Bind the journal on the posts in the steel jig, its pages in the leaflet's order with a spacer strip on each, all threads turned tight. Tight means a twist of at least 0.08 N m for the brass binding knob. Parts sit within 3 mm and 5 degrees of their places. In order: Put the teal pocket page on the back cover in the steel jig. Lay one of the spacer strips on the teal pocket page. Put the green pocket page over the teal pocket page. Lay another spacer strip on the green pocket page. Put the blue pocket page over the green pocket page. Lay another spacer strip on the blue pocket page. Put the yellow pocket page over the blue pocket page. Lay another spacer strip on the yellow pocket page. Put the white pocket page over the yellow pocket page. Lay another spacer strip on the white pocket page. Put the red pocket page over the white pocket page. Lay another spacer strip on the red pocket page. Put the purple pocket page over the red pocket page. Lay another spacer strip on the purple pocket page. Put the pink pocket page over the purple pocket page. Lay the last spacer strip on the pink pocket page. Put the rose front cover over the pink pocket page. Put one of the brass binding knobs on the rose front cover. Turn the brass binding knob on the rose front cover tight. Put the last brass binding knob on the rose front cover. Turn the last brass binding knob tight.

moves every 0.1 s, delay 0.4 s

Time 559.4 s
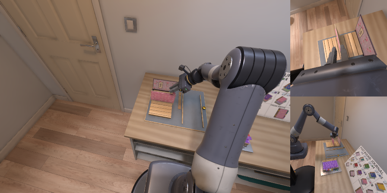C551 R541641381437576516521496598015e561543307

R499514501
R499520502
R500522500
R500519499
R500513499
R500508499
R501504499
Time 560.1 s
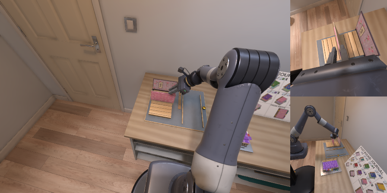C551 R541647382437576515521498598015e562547312

R501501500
hold
R500499499500500500485
hold
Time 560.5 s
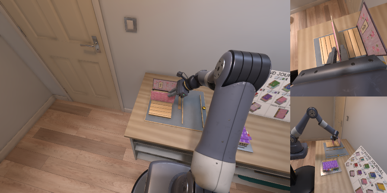C551 R541653382437576515521498598015e563549314

hold
hold
hold
hold
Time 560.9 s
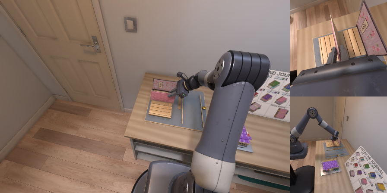C551 R541653382437576515521498598014e563550314

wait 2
R500498500499500500500
R500495500
R500492500499500501500
R501489499
R501484499
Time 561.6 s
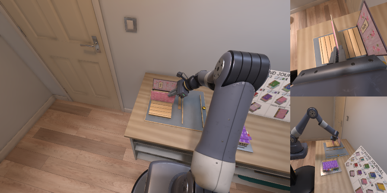C551 R541653382437576515520498598005e563550314

R501478499
R504469498
R507459497
R510452496
